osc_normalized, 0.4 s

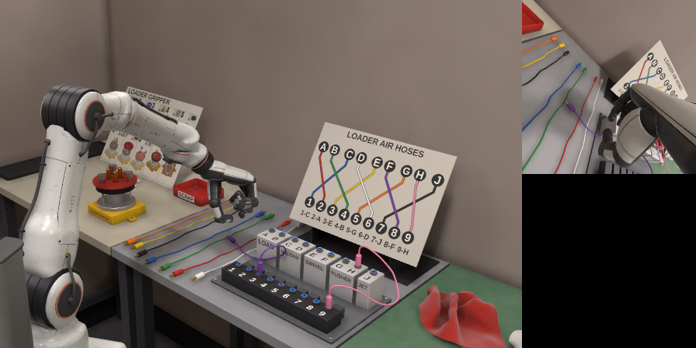R 643 -231 110, -11 -24 -97, 78 -62 6, 8, tips 24 46 154, 25 88 157, 9 61 105, -14 57 94, -31 56 83. Base. Camera -938 -658 890, 91 21 -36, 23 -97 2

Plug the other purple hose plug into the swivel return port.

[0.322, 0.177, -0.172, 0.449, -0.317, -0.170, 0.89, 0.000, 0.000, 0.000, 0.000, 0.000, 0.000, 0.000, 0.000, 0.000, 0.000, 0.000, 0.000, -0.003, -0.007, 0.006, 0.000, 0.000, 0.000]
